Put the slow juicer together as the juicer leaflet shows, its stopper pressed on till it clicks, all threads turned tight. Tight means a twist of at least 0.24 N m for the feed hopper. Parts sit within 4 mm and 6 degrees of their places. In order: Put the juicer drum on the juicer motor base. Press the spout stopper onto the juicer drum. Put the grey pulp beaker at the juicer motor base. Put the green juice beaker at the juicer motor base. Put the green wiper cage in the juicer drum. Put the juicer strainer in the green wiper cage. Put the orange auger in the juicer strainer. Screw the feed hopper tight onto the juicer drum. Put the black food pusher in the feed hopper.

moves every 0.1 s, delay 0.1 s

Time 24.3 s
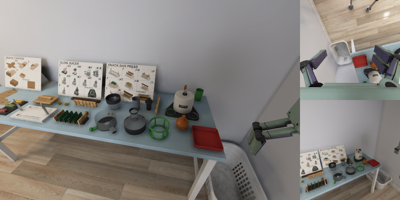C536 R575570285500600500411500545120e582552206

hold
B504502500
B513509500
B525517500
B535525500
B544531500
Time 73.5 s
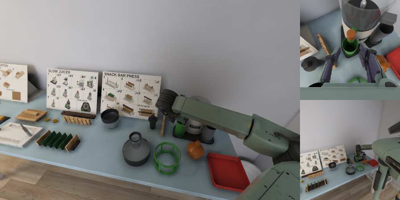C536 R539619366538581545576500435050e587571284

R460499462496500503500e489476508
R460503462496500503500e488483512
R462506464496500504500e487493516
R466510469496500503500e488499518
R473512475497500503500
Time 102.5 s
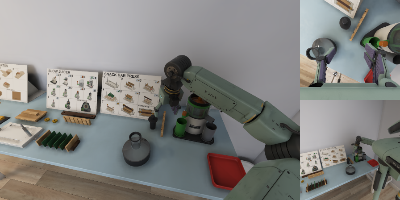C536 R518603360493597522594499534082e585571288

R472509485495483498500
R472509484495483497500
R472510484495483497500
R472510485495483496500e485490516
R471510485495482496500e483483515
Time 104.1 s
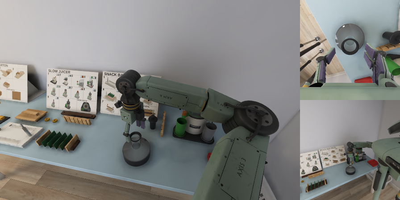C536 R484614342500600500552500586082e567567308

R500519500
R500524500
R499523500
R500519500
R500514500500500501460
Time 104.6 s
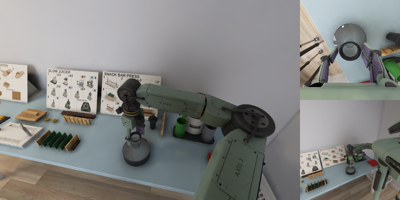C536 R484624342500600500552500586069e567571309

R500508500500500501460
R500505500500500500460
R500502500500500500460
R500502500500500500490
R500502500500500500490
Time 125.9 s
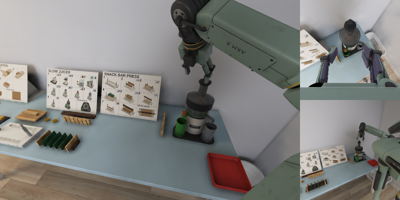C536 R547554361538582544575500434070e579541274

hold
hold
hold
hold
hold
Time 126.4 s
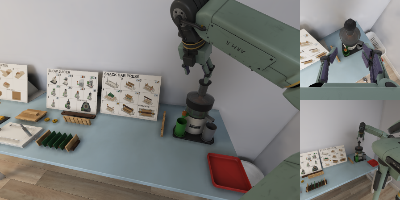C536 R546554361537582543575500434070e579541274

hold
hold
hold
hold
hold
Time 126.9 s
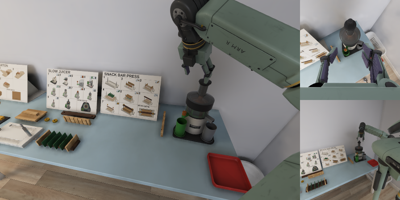C536 R546554361537582543575500434070e579541274

done
